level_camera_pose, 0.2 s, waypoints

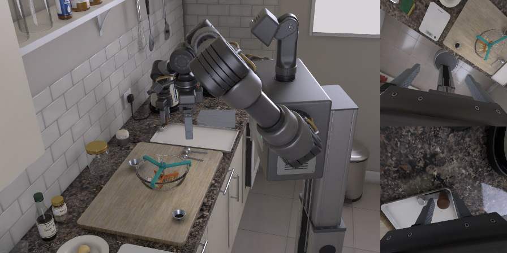R -177 1017 1954, 0 100 0, 33 0 94, 46. L -34 599 1104, 0 100 0, -4 0 100, 110. Base. Camera 1063, -2 48 88, 100 5 0
R456754738500600500533500594046 L492650526500600500496500600110 B500500500

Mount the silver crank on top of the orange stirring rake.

R455747736500600500533500594040
